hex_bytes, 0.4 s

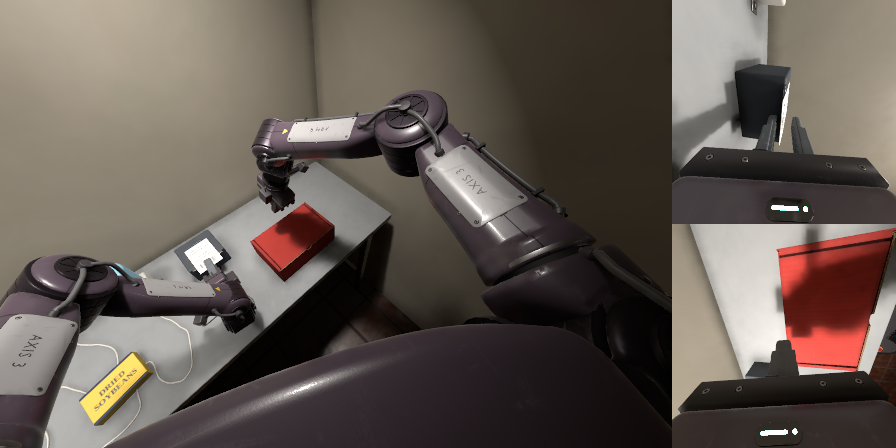R -189 563 469, -23 97 11, 69 24 -68, 0. L -387 659 321, -64 11 76, -8 -99 7, 21. Base. Camera 738, 0 81 59, 100 0 0

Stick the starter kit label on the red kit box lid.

800800800800800800FFF8037FF804800800800FFE800800800
